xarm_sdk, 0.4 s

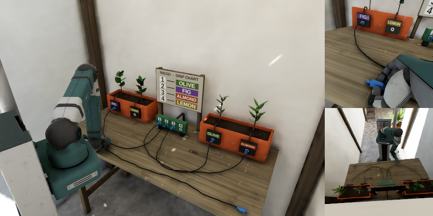R 325 344 -1, -11 51 -85, 97 24 2, 6, tips 17 30 106, 18 59 108, 6 43 74. Base. Camera -103 -739 847, 58 67 -46, 75 -66 -1
arm.set_servo_cartesian([325.2, 344.4, -0.8, 178.4, -31.4, 104.7])
arm.set_gripper_position(49)
arm.move_thumb(17.4, 30.5, 106.5)
arm.move_index(18.1, 59.0, 108.2)
arm.move_middle(6.3, 43.2, 73.9)
base.move(0.0, 0.0, 0.0)

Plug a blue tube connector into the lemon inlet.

arm.set_servo_cartesian([325.0, 344.6, 5.9, 178.5, -31.4, 104.7])
arm.set_gripper_position(5)
arm.move_thumb(18.4, 34.5, 104.5)
arm.move_index(19.1, 54.9, 106.2)
arm.move_middle(6.4, 43.3, 69.8)
base.move(-0.1, 0.0, 0.0)
